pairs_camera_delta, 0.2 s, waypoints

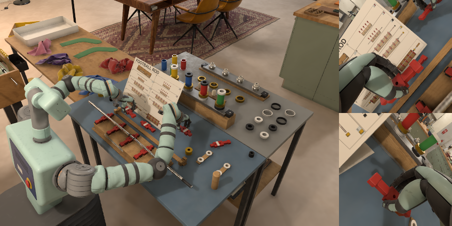R 71 79 1484, 1 77 64, 74 -44 52, 28, tips 13 17 104, 18 57 105, 3 58 105. L -216 -12 1506, -1 77 64, -81 37 -45, 28, tips 14 -18 104, 17 -58 105, 3 -58 105. Base. Camera 1089, 0 -77 -64

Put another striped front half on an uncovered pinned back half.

R: position x=-21 y=+2 z=-16 rotation rx=+0.0 ry=-7.7 rz=-5.6 grip=-15 thumb thumb_x=+1 thumb_y=+11 thumb_z=-2 index index_x=+0 index_y=-7 index_z=-2 middle middle_x=+0 middle_y=-3 middle_z=-1 | L: position x=-8 y=+9 z=+3 rotation rx=-0.6 ry=+6.8 rz=+5.8 grip=-14 thumb thumb_x=+0 thumb_y=-11 thumb_z=-2 index index_x=+0 index_y=+7 index_z=-2 middle middle_x=+0 middle_y=+4 middle_z=-1
